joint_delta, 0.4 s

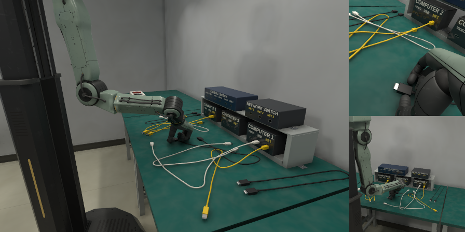R joints 15 -1 88 39 -83 -53, 458 56 800, -26 23 -94, 74 67 -4, 15, tips 22 32 128, 23 81 130, 8 52 89, -13 48 79. Torso joints 758. Base. Camera 392 -838 1211, 6 95 -30, 100 -7 -2

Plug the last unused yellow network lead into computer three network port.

R501497557498457531501t500500500i500500500m500500500r500501500 B500500500
